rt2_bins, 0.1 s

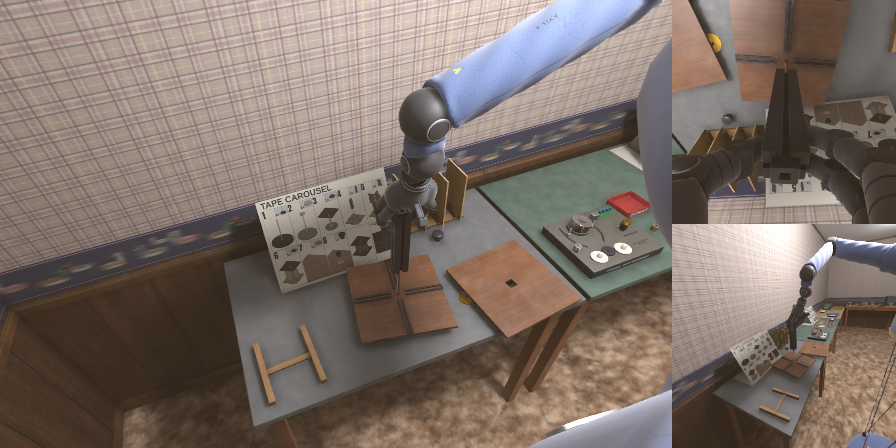R 716 -202 351, 38 -10 -92, 28 96 1, 33, tips 0 -27 176, 15 28 177, -15 29 178. Base. Camera 110 193 1017, 68 -25 -68, -41 -91 -8

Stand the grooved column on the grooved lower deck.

0 128 128 114 128 128 128 224 128 127 129 128 127 128 128 128 128 128 128 128
